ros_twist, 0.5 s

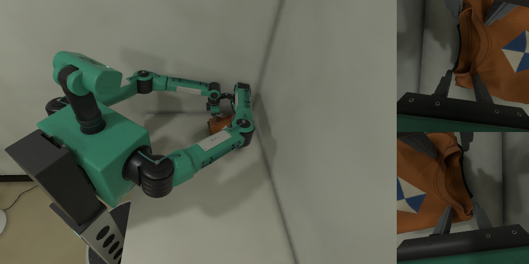R 780 -194 72, -5 10 -99, 78 63 3, 42. L 706 -109 74, 10 -4 -99, -78 -63 -5, 42. Base. Camera -191 -569 1018, 58 36 -73, 57 -82 4

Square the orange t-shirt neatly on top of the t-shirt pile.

right_twist: {linear: {x: 0.019, y: 0.014, z: -0.007}, angular: {x: 0.07, y: -0.09, z: 0.00}}
right_gripper: {position: 0.042}
left_twist: {linear: {x: 0.018, y: 0.014, z: -0.005}, angular: {x: 0.05, y: -0.09, z: 0.00}}
left_gripper: {position: 0.042}
cmd_vel: {linear: {x: 0.000, y: 0.000}, angular: {z: 0.000}}
